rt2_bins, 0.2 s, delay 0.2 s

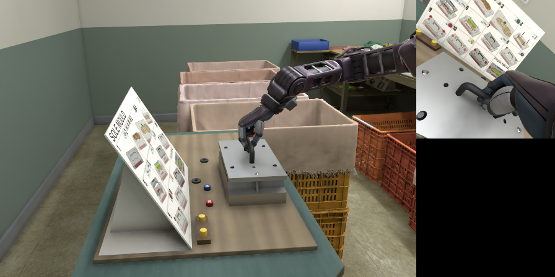R 486 -203 109, 0 9 -100, 98 21 2, 0, tips 13 41 102, 20 44 104, 5 38 103, -8 35 48, -18 35 43. Base. Camera 367 758 483, 22 -91 -34, -97 -23 -2

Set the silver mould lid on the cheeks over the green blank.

0 129 128 125 128 128 128 255 128 128 128 128 128 128 128 128 128 128 128 128 128 128 128 128 128 128
